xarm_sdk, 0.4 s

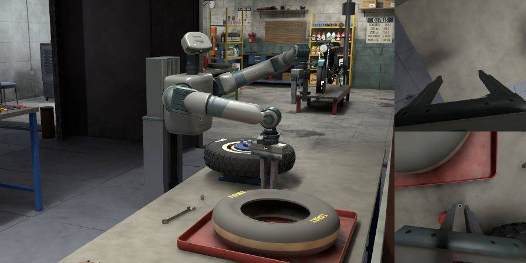R 635 -599 806, 0 0 -100, -97 26 0, 26. L 554 258 1015, 0 -1 -100, -24 -97 1, 114. Base. Camera 1076 -2225 1354, -40 89 -20, 91 41 0
right.set_servo_cartesian([634.8, -598.9, 806.3, -180.0, 0.2, -105.1])
right.set_gripper_position(175)
left.set_servo_cartesian([553.8, 258.0, 1014.7, 179.6, 0.0, -14.2])
left.set_gripper_position(756)
base.move(0.0, 0.0, 0.0)

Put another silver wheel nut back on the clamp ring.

right.set_servo_cartesian([634.7, -599.4, 788.5, -179.9, 0.2, -104.9])
left.set_servo_cartesian([553.7, 257.9, 1014.7, 179.6, 0.0, -14.2])
base.move(0.0, -0.1, 0.0)
